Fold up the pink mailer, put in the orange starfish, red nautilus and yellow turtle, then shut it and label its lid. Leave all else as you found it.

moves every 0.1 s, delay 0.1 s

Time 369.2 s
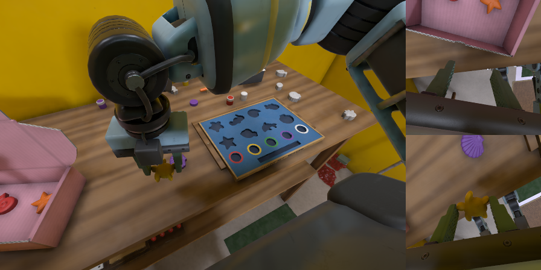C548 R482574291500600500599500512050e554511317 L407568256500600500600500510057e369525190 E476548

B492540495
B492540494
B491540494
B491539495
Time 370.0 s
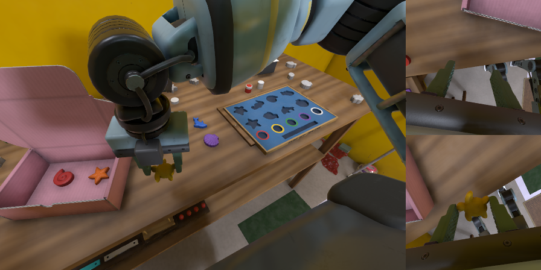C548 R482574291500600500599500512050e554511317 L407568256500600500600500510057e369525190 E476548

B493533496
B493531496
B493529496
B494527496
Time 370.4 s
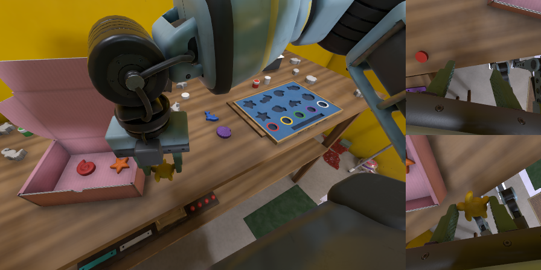C548 R482574291500600500599500512050e555511317 L407568256500600500600500510057e369525190 E476548

B495524497
B496522497
B496519498
B497516498
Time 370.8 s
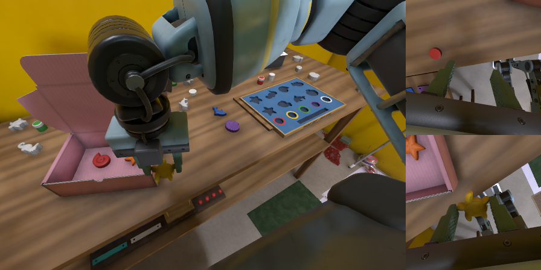C548 R482574291500600500599500512050e555511317 L407568256500600500600500510057e369525190 E476548

B497513498
B498511498
B498508499
hold
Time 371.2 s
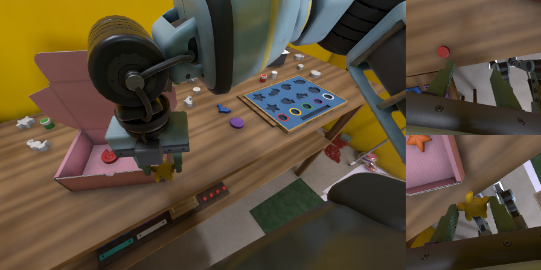C548 R482574291500600500599500512050e555511317 L407568256500600500600500510057e369525190 E476548

hold
hold
hold
hold
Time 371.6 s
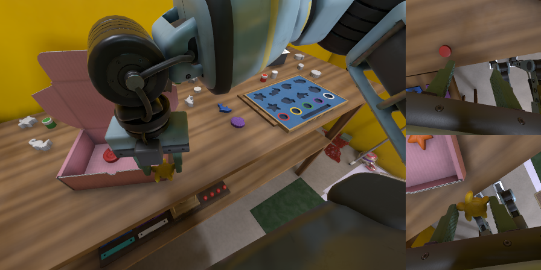C549 R482574291500600500599500512050e554511317 L407568256500600500600500510057e369525189 E476548

R482501508
R465501516
R457502520
R456502519
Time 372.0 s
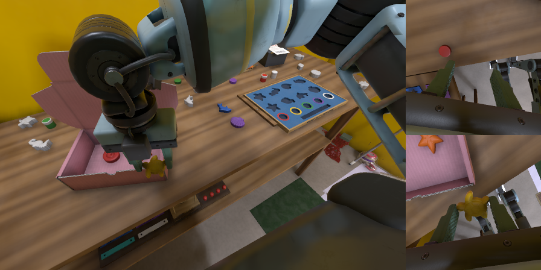C548 R475574294500600499599500512050e548512316 L407568256500600500600500510057e369525190 E476548

R457503519
R458505519
R462513518
R468523515e470516490
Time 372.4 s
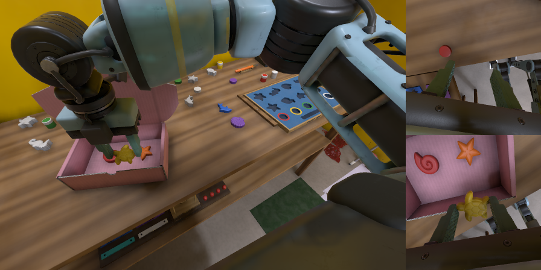C548 R457576302500600499599500512050e533517313 L407568256500600500600500510057e369525190 E476548

R480535509e479517494
R492542504e492519500
R499540502e497519503
R500533500e497517502
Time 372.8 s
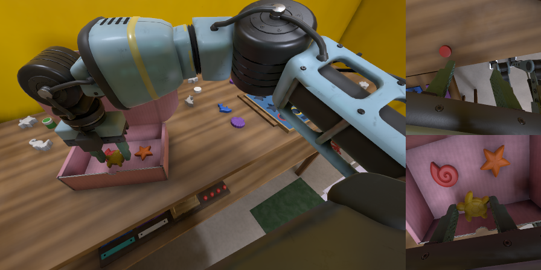C548 R448589306500600499599500512050e524524310 L407568256500600500600500510057e369525190 E476548

R500522500e498511501
R500512500501500500513e500508501
R500505500e499503500
Re500501500
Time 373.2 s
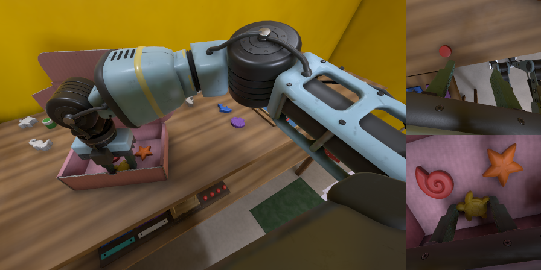C548 R448600306500600500599500512057e523530311 L407568256500600500600500510057e369525190 E476548

hold
R500498500 L500499503500502500495
R500486500 L499492520500514500500
R500472500 L497485538500526500495
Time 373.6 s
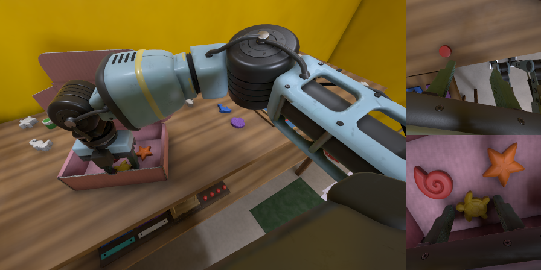C548 R447600306500600500599500512063e523530311 L407568256500600500600500509052e369525190 E476548

R500460501 L497482547500532500500
R504454501499500500495 L497481548500533500495
R520459503 L496481547500533501500
R538468506500500500495 L496481547501533501495e516487540
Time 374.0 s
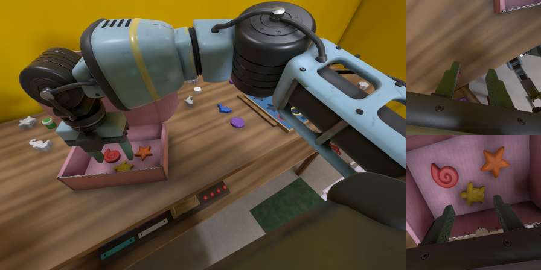C549 R448585306500600500599500512058e525523310 L406561274501600500594499466042e372521206 E476548

R547473508500503500500e546479513 L497481548501533500500
R547474508500509500495e547480510 L497481548501533500495
R543474508499523499500e543479505 L497481547501533501500
R538474507499538499495 L498482548501533501500
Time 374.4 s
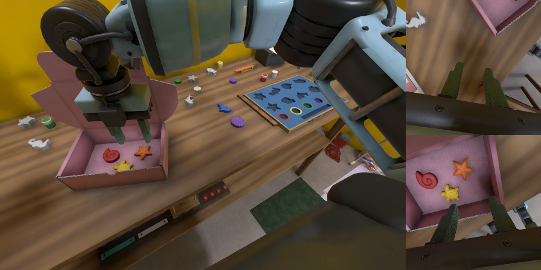C549 R466571309499600500600501506048e543513315 L404552295501600500567499426032e379516224 E476548

R532471507500545500500 L501486549500533501500
R527467508500546500495 L506490549500532501500
R519464510499545500500 L511496547501524501500
R511463513499544500494 L515500544501514500500
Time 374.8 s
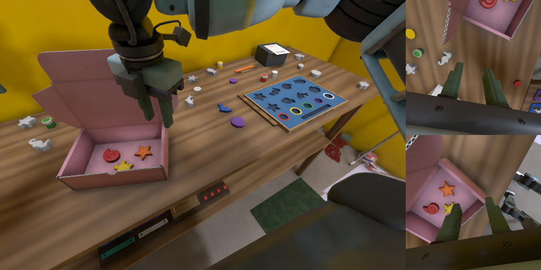C548 R480559313500600500585500448038e557505314 L405546315500600499525499403032e394514243 E476548

R505470523500544500500e502491495 L511502529501506500500
R501481534500544500500 L504501512501502501500
R497492543500536500500
R495498547500525500500
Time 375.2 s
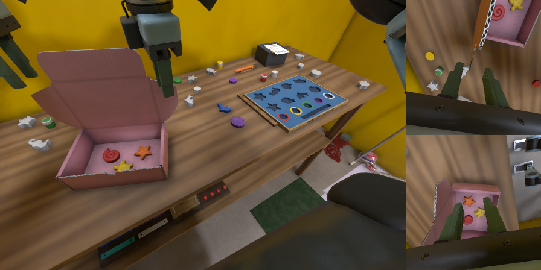C549 R483546322500600500535500406032e559500312 L409546328500600500512500401032e407514254 E476548

R497502534500514500500
R499502514
hold
hold
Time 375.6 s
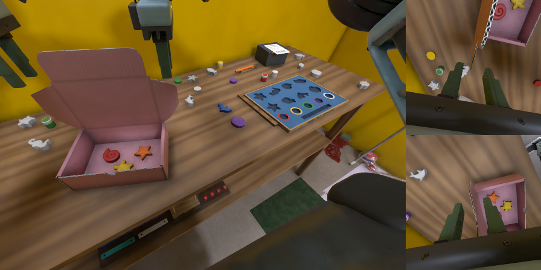C549 R482546336500600499511499401032e555502312 L409546328500600500512500401032e407514254 E476548

R500500500
hold
R500505500 L500505500
R500516500 L500516500
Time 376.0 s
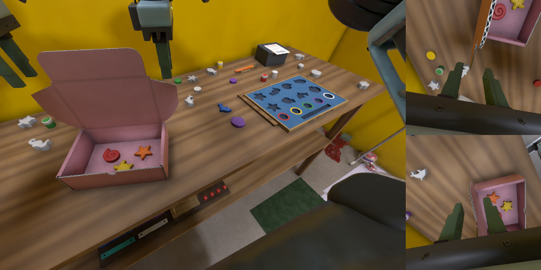C549 R482546336500600500512500401032e555502313 L409546328500600500512500401032e407514254 E476548

R500525500 L500525500e490508498
R500525500 L500524500
R500517500500500500468 L500517499500500500468
R500508499 L500509499
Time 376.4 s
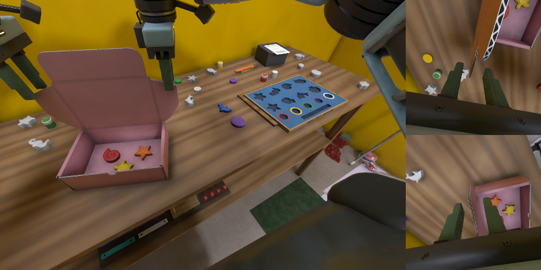C549 R482554336500600500512500401032e556505315 L409555328500600500512500401032e403517252 E476548

hold
hold
hold
hold
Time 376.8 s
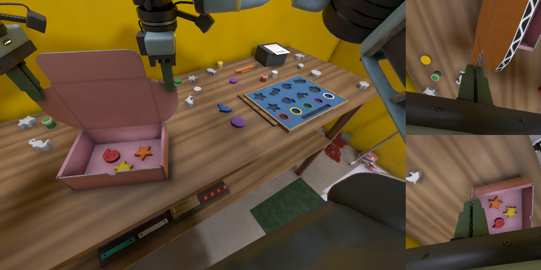C548 R482557336500600500512500401002e556506315 L409557328500600500512500401002e402518252 E476548

R500500498500505500500 L500500498500495500500
R500500492500518500500e501491496 L502500493500483500500
R499500487500530500500 L504499487500470500500
R496500483501540500500 L507500484501460500500e485493485
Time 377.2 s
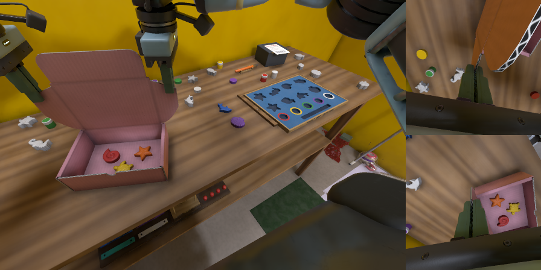C549 R482557334500600500494500400002e556505314 L410557326500600500528500404002e401518251 E476548

R494500481502545501500 L510500484502455499500e484492481
R491501480504546502500 L513501483505454498500e482493480
R489503480507545503500 L515503483507455498500
R488504479509544505500 L516505483510456496500
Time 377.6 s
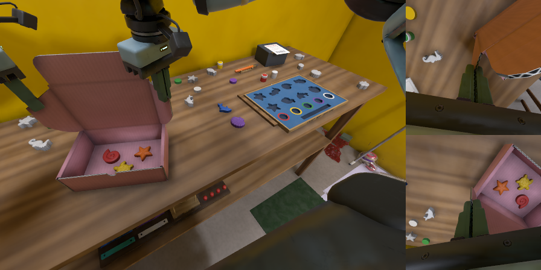C549 R479557326499600505435504424002e556498311 L414557318499600506581504441002e393516243 E476548

R487506479511542507500 L517507484513458495500
R487509480514538510500 L516509484516462494500e479500471
R488512480518534511500 L515512484520466493500e479502469
R491515480521525511500 L512516483523474494500e478508467
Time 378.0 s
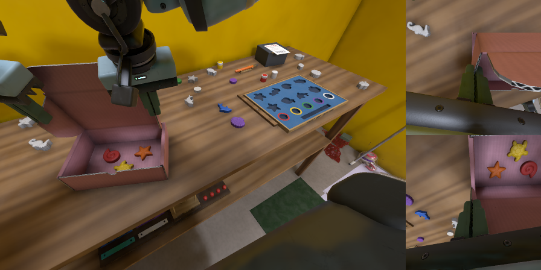C549 R475560318497597526403503475002e552490304 L420561311496596526600504498002e385516232 E476548

R496519480525513508500e476486479 L507520482525486497500e477515464
R500522482526504505500e474501491 L503523483526496501500
R501523485526499503500e469513499 L501525486525501504500
R502523488525498501500e465520502 L500525488524503505500
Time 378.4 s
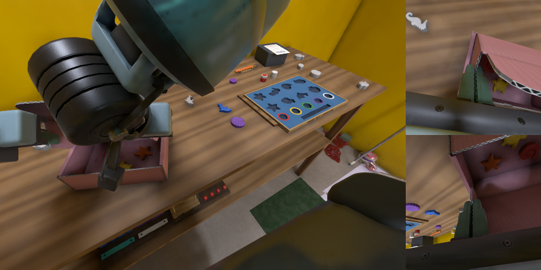C548 R474569310493580559400498491002e542484296 L423569304492580560599498515002e375521217 E476548

R502522491524497499500e462526503 L499525491522504506500
R501518493519496498524e467526502 L498521493517504507500
R500510497510497499500e482517502 L499512497508502504500
R501503500
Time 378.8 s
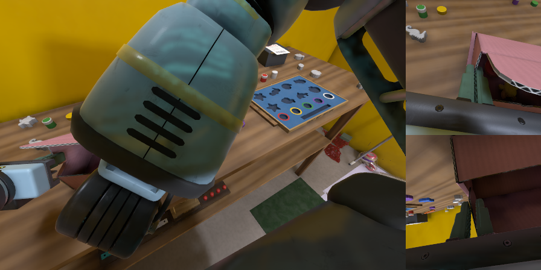C548 R475577306490558581401502486017e528493297 L423577300491557582600502510002e370533207 E476548

hold
R501497497
R500489486e500505503
R498482474499501499504e499508506
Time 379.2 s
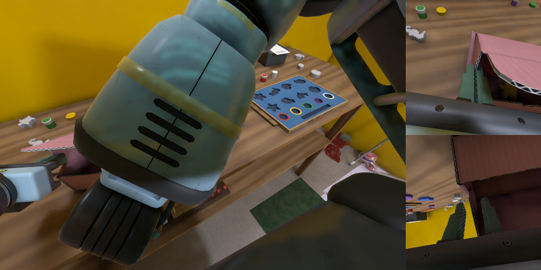C548 R475576305490558581401502486026e526494297 L423577300491557582600502509002e370535206 E476548

R495479467493501499500e500503502
R490478463485501499500
R488477463478501498500
R487476466473501497500
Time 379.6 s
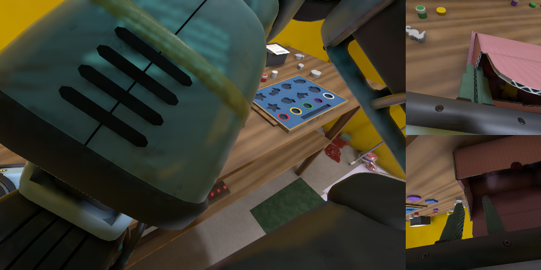C548 R472567290492569572401502487030e527495298 L423577300491557582600502509002e370535206 E476548

R484471477471501497500
R481468490472501497500
R479470504473500498500
R479478515474500498500
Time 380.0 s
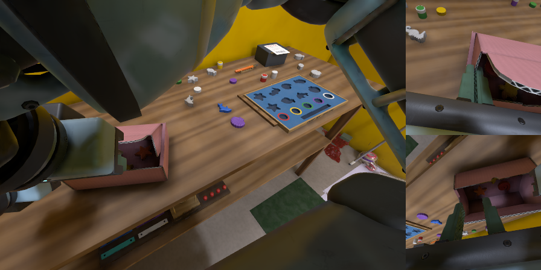C548 R465554282496592538401501487030e531497302 L423577300491557582600502509002e370535206 E476548

R482495527474501498500
R486507529478501498500
R493508519488501499500
L498502500499500501524
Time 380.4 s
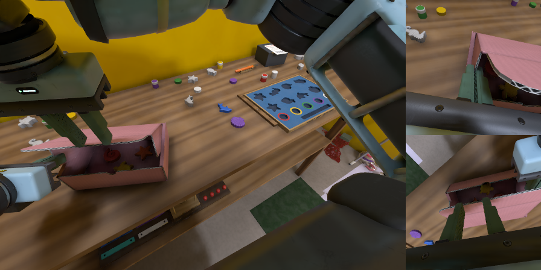C549 R458552292500600504401500488030e532507308 L423577300491557582600502509002e370535206 E476548

R500500499500500500500
hold
hold
L500497497497499500500
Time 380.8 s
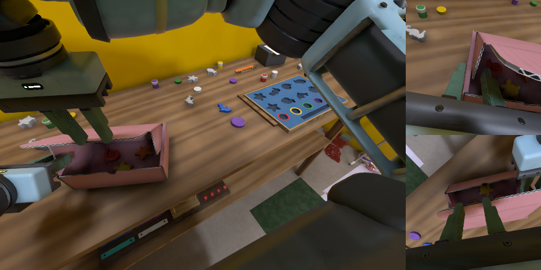C548 R458552292500600503401500488030e532508309 L423578300491557582600502509026e370535206 E476548

L502488486489499499500
L501482478484503499500
L492488482487514502500e499482473
L483497491491523503500
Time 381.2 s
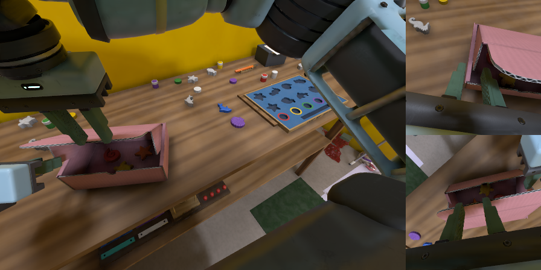C549 R458552292500600503401500488030e532508309 L423573294494569572600503505026e370529204 E476548

L481501499494526503500
L486501506495527503500
L490502510495528504500
L493502513495529504540
